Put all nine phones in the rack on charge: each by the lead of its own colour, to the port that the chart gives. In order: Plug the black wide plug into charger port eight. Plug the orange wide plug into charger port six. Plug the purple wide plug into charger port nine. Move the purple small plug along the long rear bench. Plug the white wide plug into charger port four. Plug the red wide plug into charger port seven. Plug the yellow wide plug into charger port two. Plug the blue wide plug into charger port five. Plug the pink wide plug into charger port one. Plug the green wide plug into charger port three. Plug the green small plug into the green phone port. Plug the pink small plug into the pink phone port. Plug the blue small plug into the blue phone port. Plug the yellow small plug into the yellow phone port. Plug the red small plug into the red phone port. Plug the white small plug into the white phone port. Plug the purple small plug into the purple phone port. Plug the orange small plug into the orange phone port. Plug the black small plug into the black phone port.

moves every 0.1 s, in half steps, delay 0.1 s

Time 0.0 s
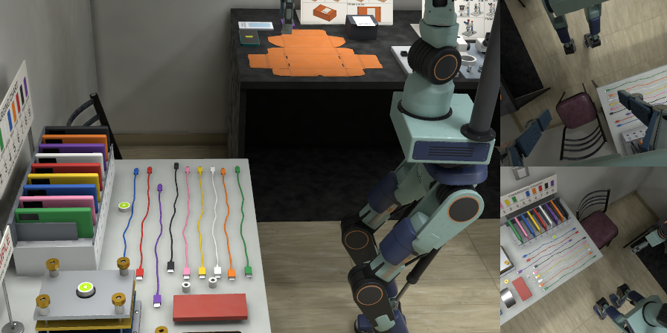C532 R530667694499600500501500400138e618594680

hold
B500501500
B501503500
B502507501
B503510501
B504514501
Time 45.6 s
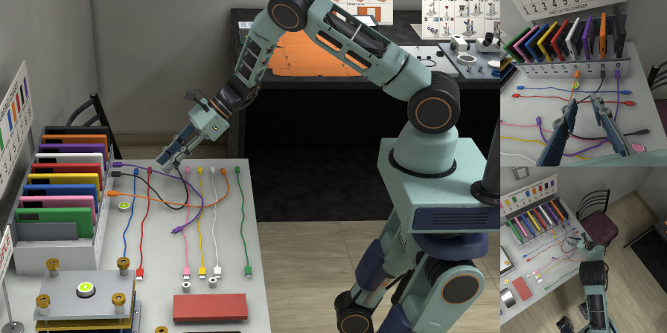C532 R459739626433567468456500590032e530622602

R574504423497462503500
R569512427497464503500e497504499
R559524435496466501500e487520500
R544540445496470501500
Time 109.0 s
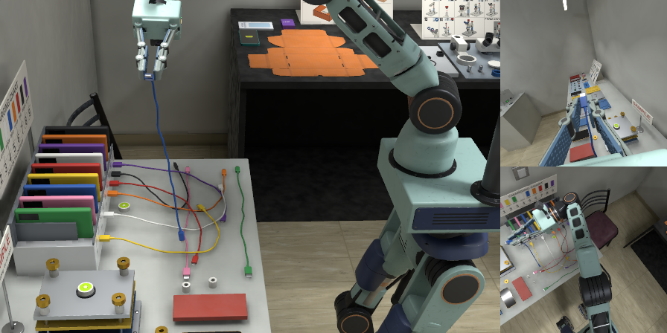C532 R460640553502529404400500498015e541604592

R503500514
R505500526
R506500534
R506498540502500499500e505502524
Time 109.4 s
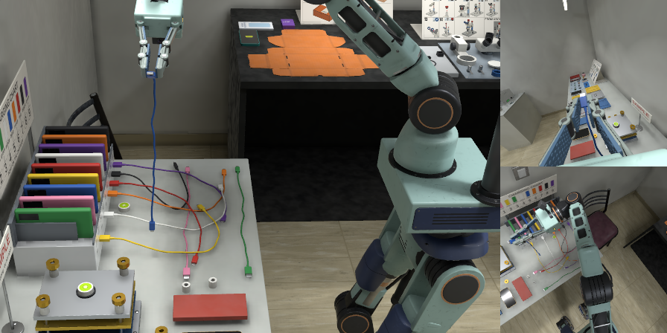C532 R461640557502529404400500498015e541604594

R507492547511508500500e522484524
R504486556519518499500e537466514
R507484564523522500500e543460501
R505492571526524497500
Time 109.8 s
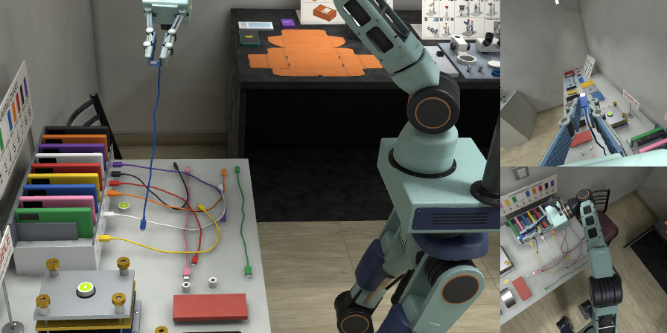C532 R462638567494537407400500507015e545601598

R503496582526528495500
R506498590526528495500
R508496597526528495500
R508496602523528494500
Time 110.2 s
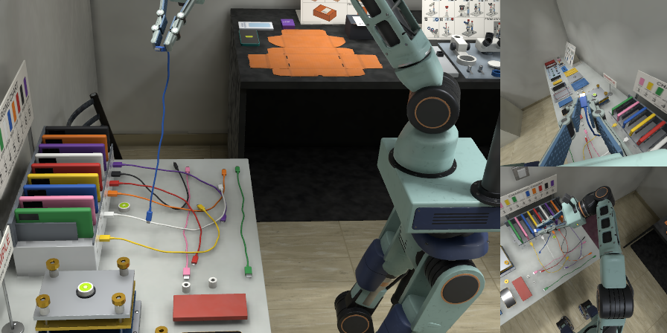C532 R463637586477555419404500527015e554594598

R506498602521528492500
R506500602520528490500
R506502598520528490500
R506504592518528491500
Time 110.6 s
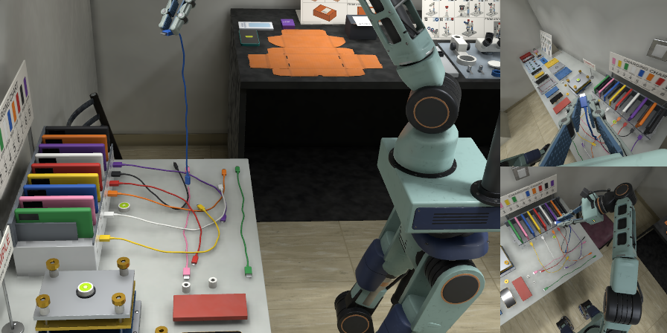C532 R465637608466568435411500547015e558592600

R506512585514528493500
R506522574512528491500
R506538562512528491500
R505548547510526492500
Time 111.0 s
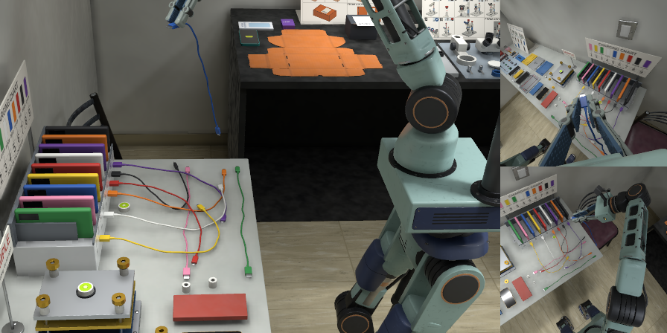C532 R466641626458576450423500564015e560591601

R505558532507524495500
R506560517505522496500
R509558501505520496500
R508552486505518496500
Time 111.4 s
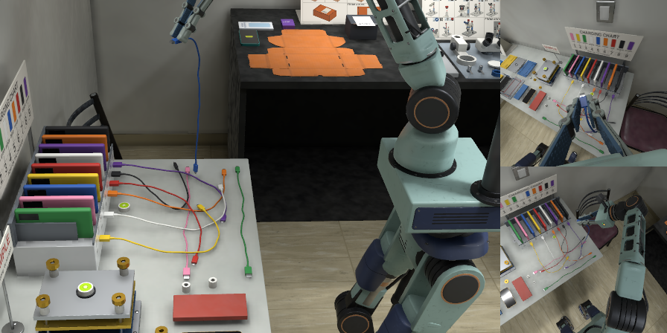C532 R467653632453579461436500577015e562589599

R507546472503518497500
R504540460501520497500
R503540450501522497500
R501546446502524499500
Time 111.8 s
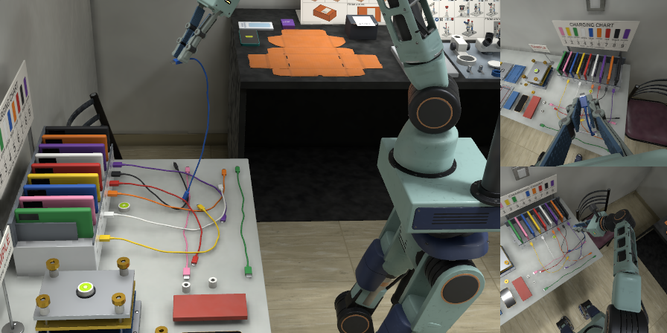C532 R468663625450581469448500585015e568585592

R501554440502526499500
R502556437500524500500
R502536459500514500500
R501512487
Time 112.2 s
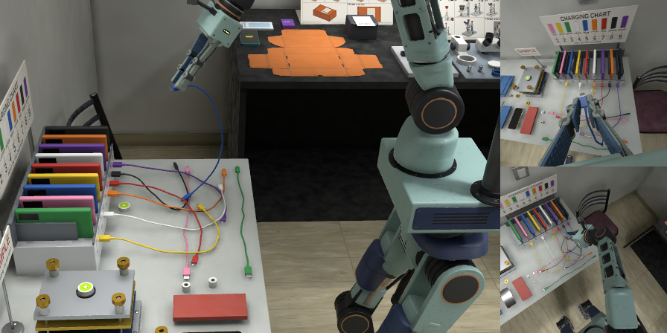C532 R469675612445581480464499593015e576581585

hold
hold
hold
hold
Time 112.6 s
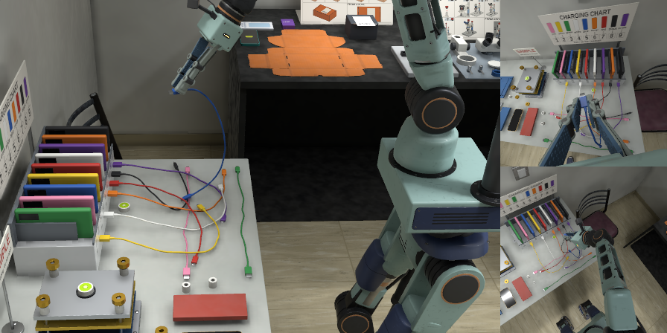C532 R469675612445581479464499593015e576581585

hold
R496536472499512503500
R494572445500524504500
R489592442501528504500e482506475
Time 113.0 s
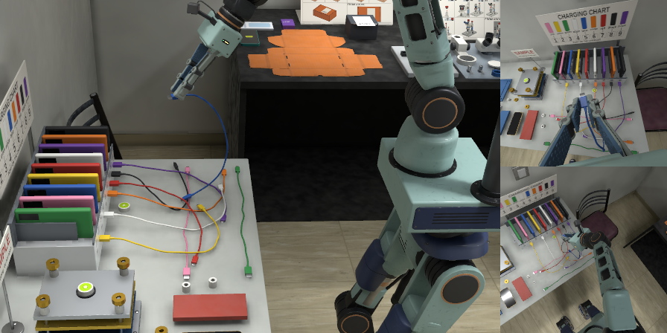C532 R468682606442580484472499596015e576581583

R481594460500526504500
R473602478499522503500
R469602492501518502500
R466600500501512502500
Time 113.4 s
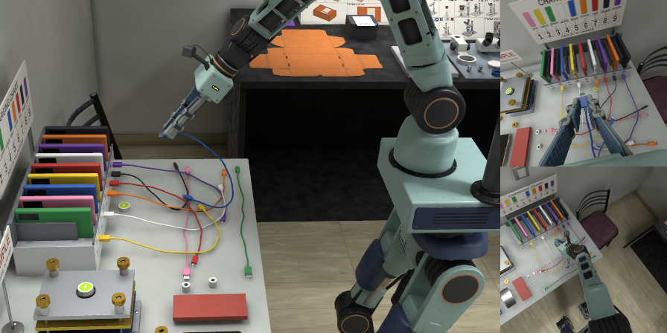C532 R464701601439579493487499599015e567584581

R465600502501506502500
R463594503
R463582503501502502500
R467564504
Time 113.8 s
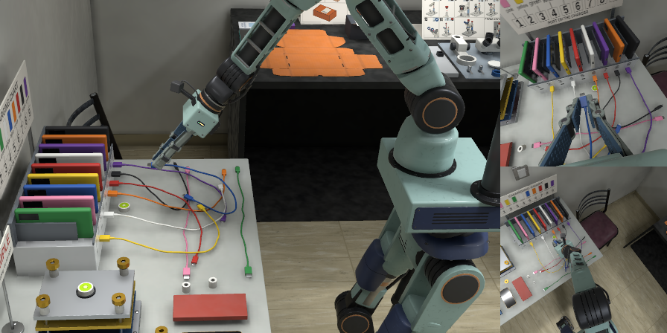C532 R456722601439579495491499600015e550595582

R471548502
R477536500
R478528499
R478524499
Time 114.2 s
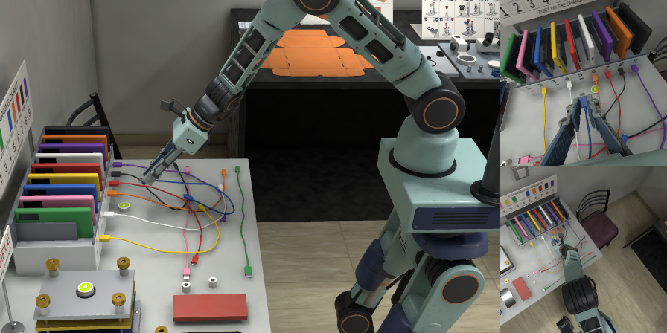C532 R450732601438579496492499600015e539605580

R478524499
R478524499
R480524499
R480522499
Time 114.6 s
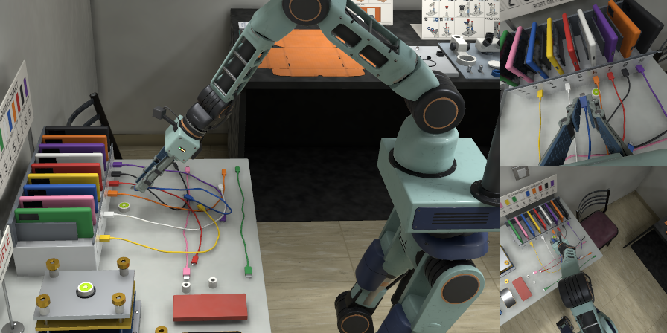C532 R446738601438579496492499600015e535610580

R480522499
R480524499e482528492
R480524499
R480524499
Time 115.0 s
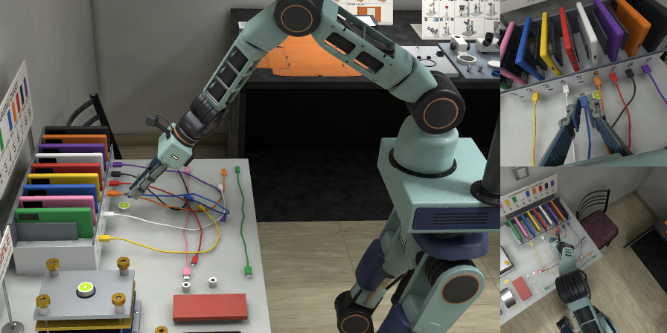C532 R441743600438579496491499600015e530617579

R479524501
R479524501
R480522499
hold
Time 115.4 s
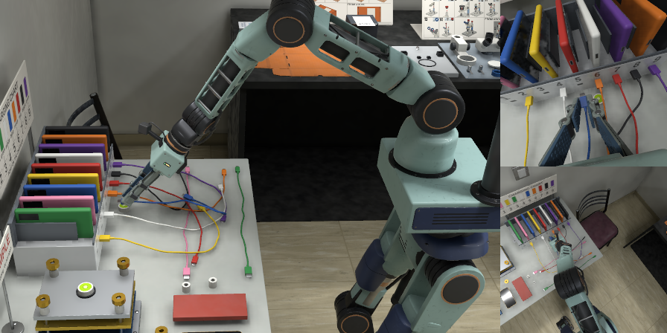C532 R437749601438579496492499600015e527623580

R496504500
R500500500
hold
hold
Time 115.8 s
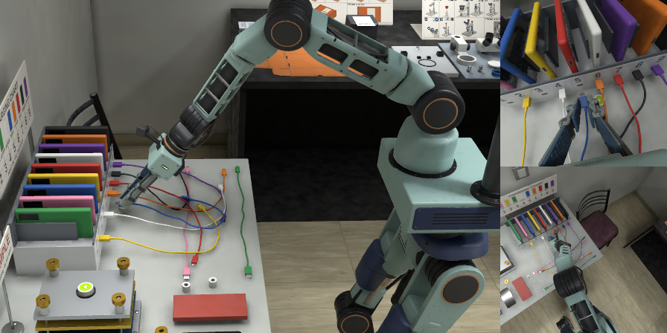C532 R436749600438578496492499600015e526624580

hold
hold
hold
hold
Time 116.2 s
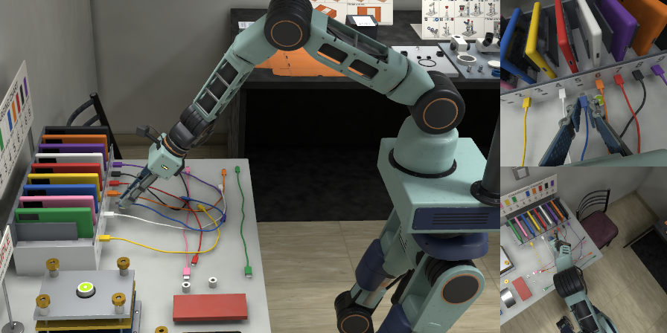C532 R436749600438578496492499600015e526624580

hold
hold
hold
hold
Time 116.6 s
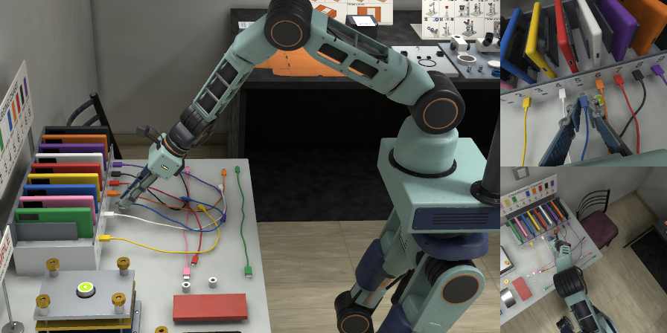C532 R436749600438578496492499600015e526624580

R484496497
R469492497498500501500
R471496498
R485500501
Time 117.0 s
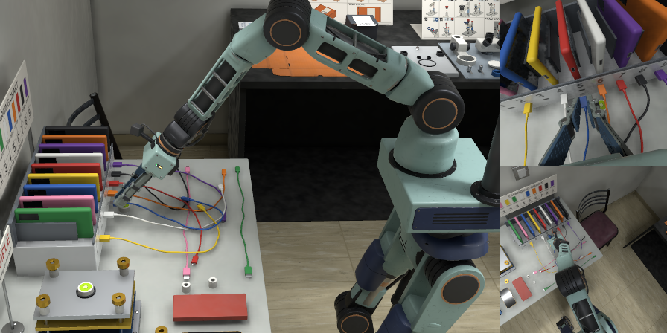C532 R432748600438578495492499600015e526624581

R494504500
R495504498
R494502500
R491500499
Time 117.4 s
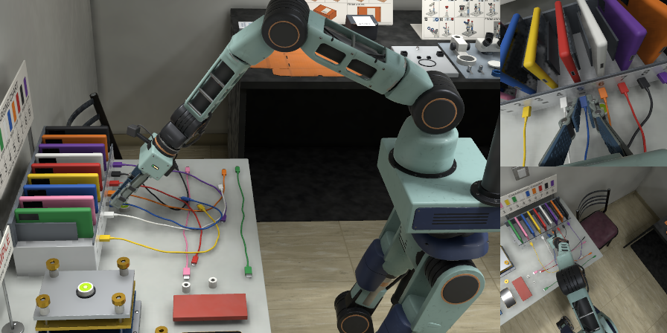C532 R430749600438578495492500600015e525626583

R485498499
R478498498
R474498499
R473498497
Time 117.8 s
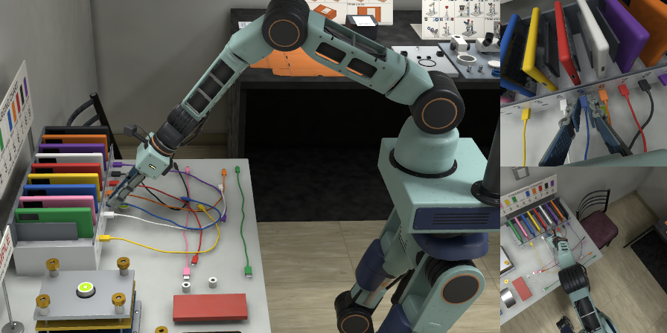C532 R429749600439579495492499600015e525626584

hold
hold
R491498499
R497500499
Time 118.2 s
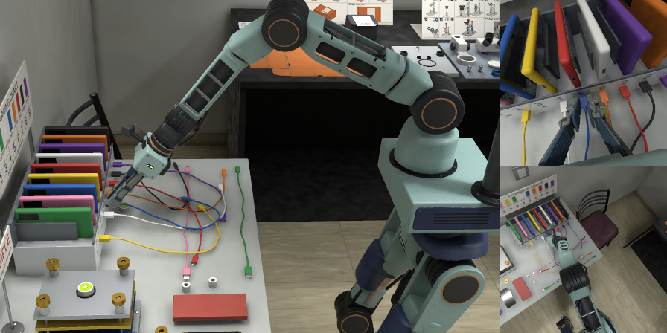C532 R428749600439579495492500600015e525627586

R500500500
hold
hold
R497498499500500500512
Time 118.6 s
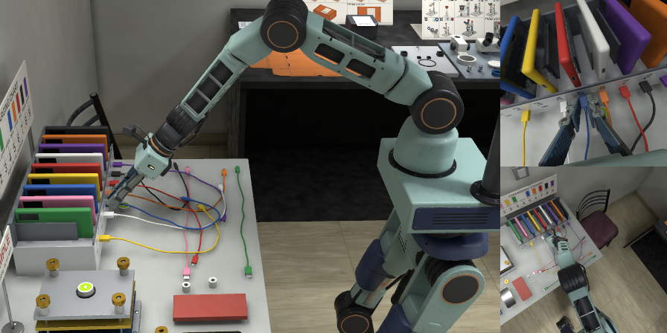C532 R428749600438578495492500600015e525627584

hold
R500500500
hold
R504498500500500500505
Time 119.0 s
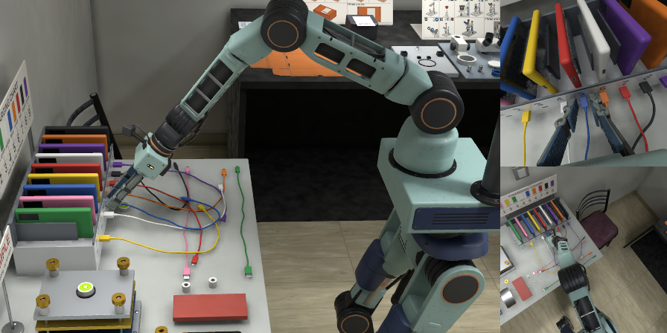C532 R428749600438578495492500600027e525626584

R530478500500496500500
R554458497501492502500
R560454495499486503500
R552466491498478501500
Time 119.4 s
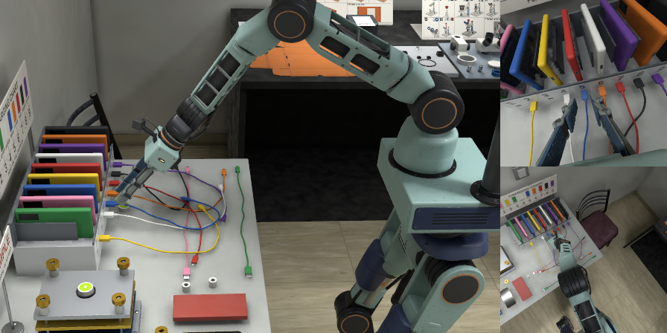C532 R436743599437578493488499599032e528621583

R543480490497470499500
R541488485498466501500
R537492480496464501500
R534496477496462501500
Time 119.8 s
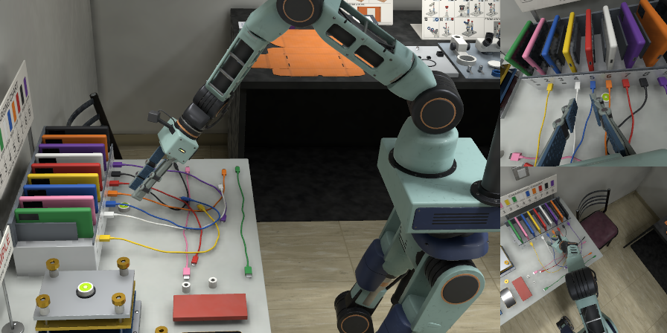C532 R445738596440577479467500594032e533614587

R531500476498462501500
R531502474498464501500
R531502474496464500500
R531502474496462500500
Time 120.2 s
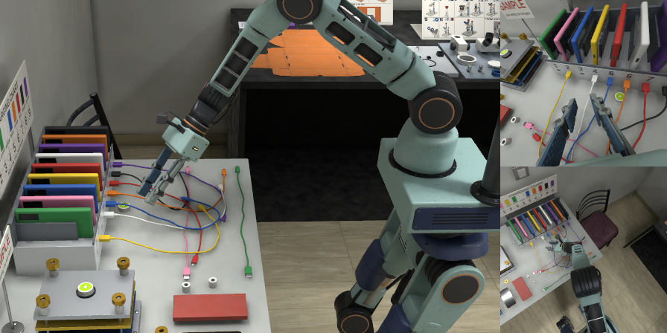C532 R452738591447576462442501582032e533614591

R530502472496462501500
R528500472496464501500
R528498472496464501500
R528500472498464501500
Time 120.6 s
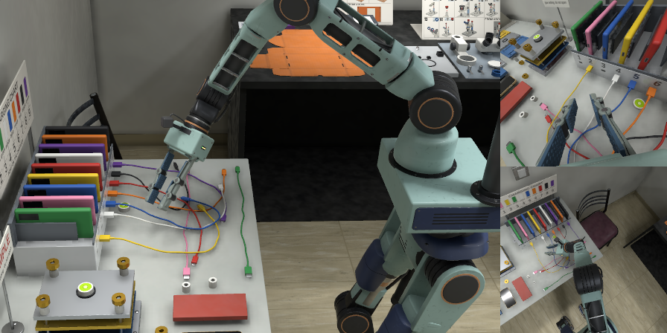C532 R458738585459574447422502563032e532616594

R530498472499464503500
R530496472497464503500e490514495
R528498472496464501500e487518494
R528500472498464501500
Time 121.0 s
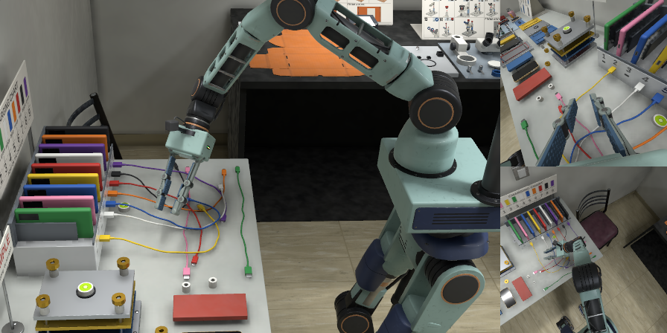C532 R464738579474573437408501539032e531618594

R528500472498462501500
R526502473496464501500
R522512473496466501500
R519520476498466501500
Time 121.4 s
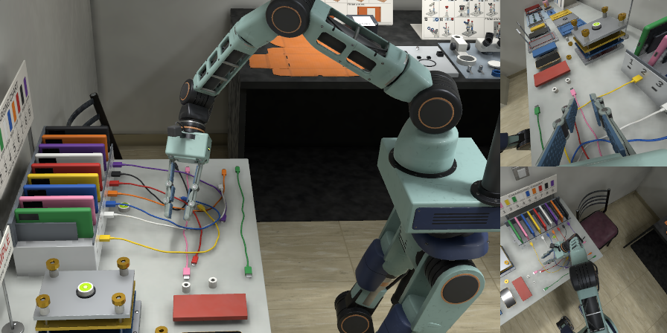C532 R470738573491571431401501513032e528622593

R513528478498470501500
R510532481498474501500
R507520489498484501500
R502506495
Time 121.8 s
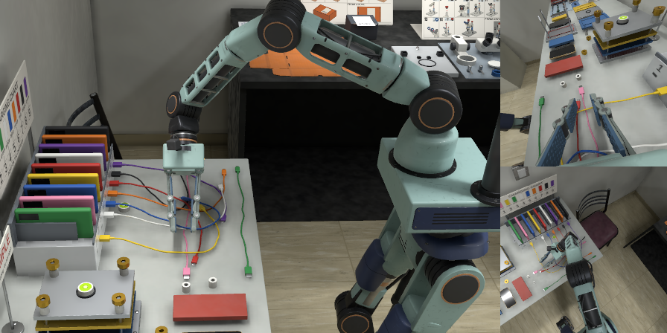C532 R473744568507570429400500491032e524631592

hold
hold
R504520471500502500491
R508538442
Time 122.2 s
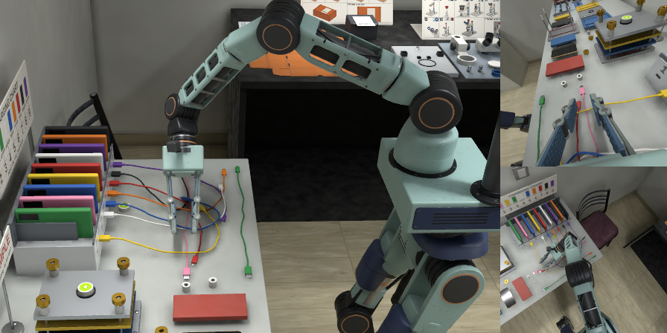C532 R473745568506570429400500491032e524631592

R510546434
R506542447
R504538464502502499500
R502534476
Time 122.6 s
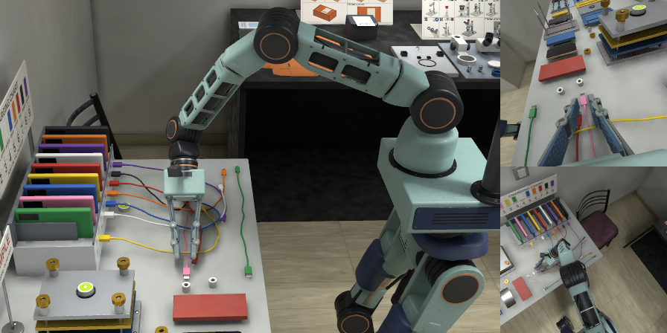C532 R475754555506570429400500491023e522634587

R501526487
R500520496
R500510500
R501504502501500502500
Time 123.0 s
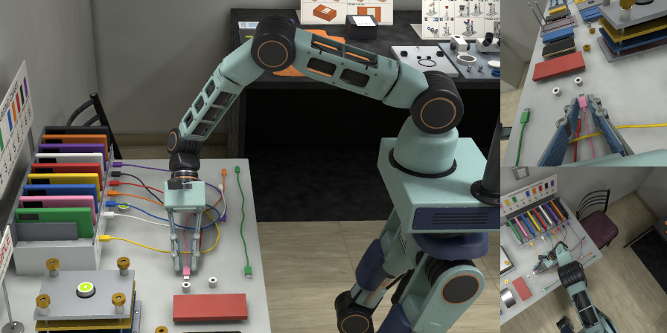C532 R475759553506570429400501492023e520638586

hold
R498506501500500500490
R500506500500500500477
hold
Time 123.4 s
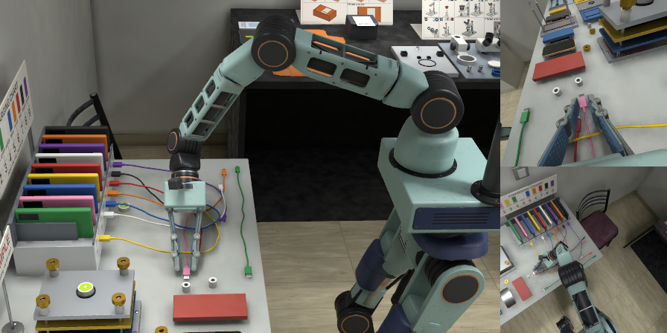C532 R475759553506570429400500492020e520638586

R496504501
hold
hold
hold
R488460502e510470488
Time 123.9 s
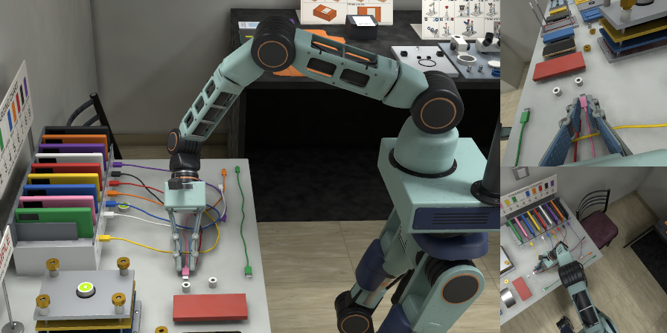C532 R475759553506570429400500492015e520639587

R479414501
R477388500
R477392502502500499500
R477394502499504498500
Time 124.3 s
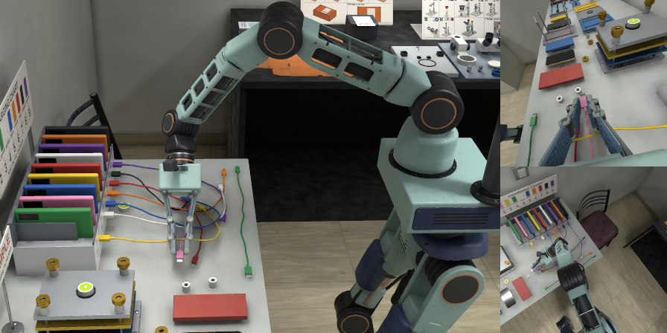C532 R471741553505571430400499492015e526625584

R479394501499510498500
R482394503502518499500
R484392502504524500500
R486394503504528499500
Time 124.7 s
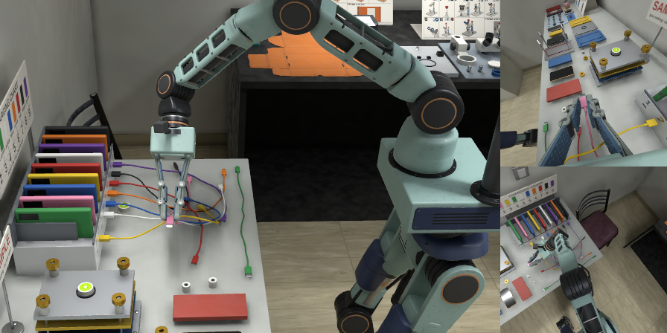C532 R467718553498572431400500503015e535610582

R486394503502532499500e563430481
R486394503498534501500
R490394502496534501500
R491396503494534502500
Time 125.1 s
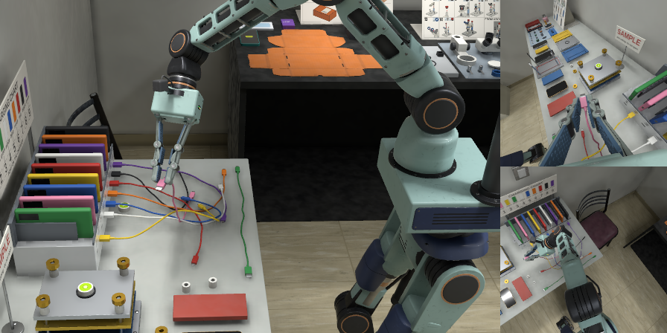C532 R464698554483573433403500524015e546598579

R492400503494534502500
R492408503492530503500
R494420502491526503500
R494436502491522505500
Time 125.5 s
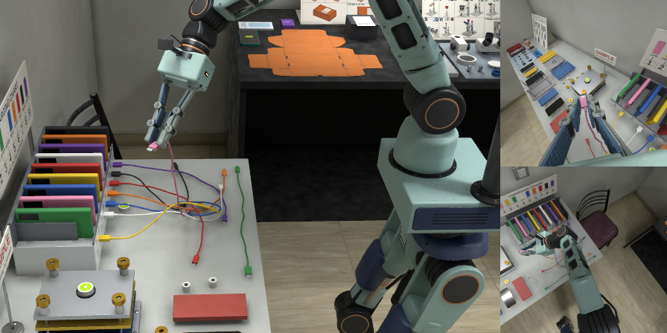C532 R462676555466569437412500547015e562587579

R496444501493518505500
R496450501493514505500
R498452501495512504500
R498444501497510503500
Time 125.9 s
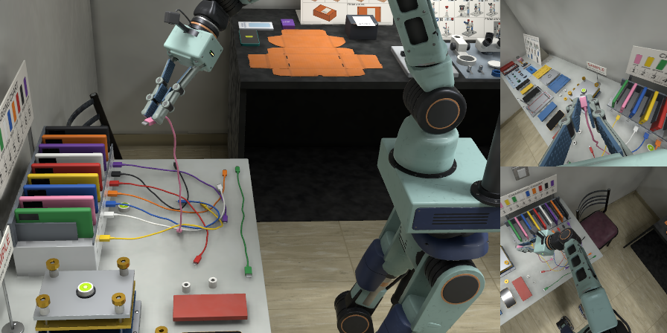C532 R462663555454564438420500559015e572582579

R499434503496508501500
R498430511500506500500
R498430522503506497500
R497442544509508490500
